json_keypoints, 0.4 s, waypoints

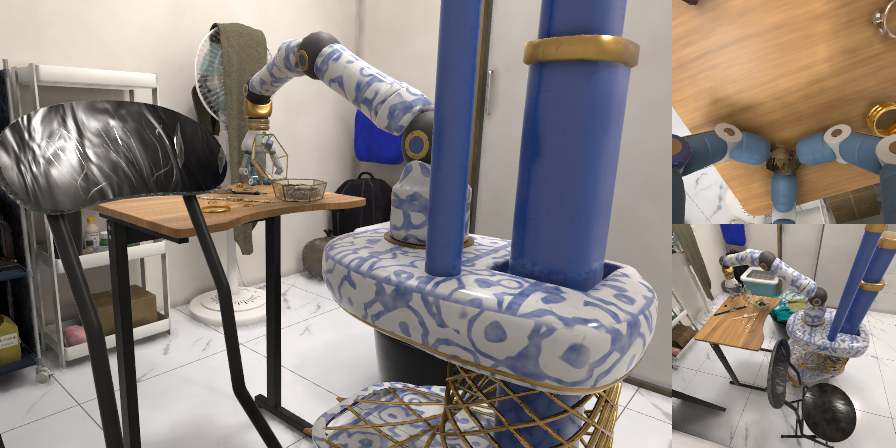R 665 -98 689, 0 0 -100, 78 62 1, 20, tips 0 -19 132, 16 9 132, -14 8 132. Base. Camera -406 757 875, 66 -72 -21, -74 -68 2
{"arm": {"points": [664.3, -98.8, 808.9, 649.2, -110.7, 688.8, 680.4, -85.9, 689.1], "thumb": [0.0, -19.2, 132.1], "index": [15.6, 9.0, 132.2], "middle": [-14.4, 8.3, 132.3]}, "base": [0.0, 0.0, 0.000]}

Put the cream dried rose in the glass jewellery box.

{"arm": {"points": [663.6, -99.5, 809.6, 654.3, -106.3, 689.5, 673.0, -91.5, 689.6], "thumb": [0.0, -16.7, 131.1], "index": [11.7, 6.9, 130.0], "middle": [-11.6, 6.4, 130.3]}, "base": [-0.4, 0.1, 0.000]}
